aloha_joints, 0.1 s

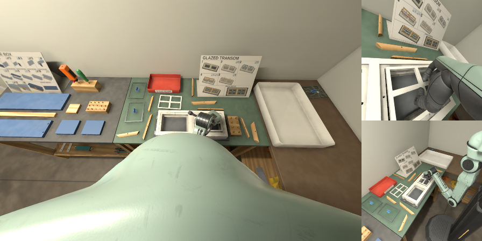R joints 21 -6 128 -14 -87 20, 465 -187 55, 1 -1 -100, 70 -71 1, 10, tips 22 35 129, 24 75 131, 8 53 78, -13 51 69. Torso joints 667. Base. Head 0 62. Camera 94 0 788, 47 0 -88, 0 -100 0
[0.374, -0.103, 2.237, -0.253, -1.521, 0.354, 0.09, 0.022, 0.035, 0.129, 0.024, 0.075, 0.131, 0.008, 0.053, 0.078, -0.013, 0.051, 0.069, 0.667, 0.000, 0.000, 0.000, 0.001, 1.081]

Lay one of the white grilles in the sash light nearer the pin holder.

[0.375, -0.122, 2.210, -0.253, -1.475, 0.366, 0.00, 0.022, 0.037, 0.128, 0.025, 0.071, 0.129, 0.008, 0.054, 0.077, -0.013, 0.051, 0.069, 0.667, 0.000, 0.000, 0.000, 0.000, 1.081]
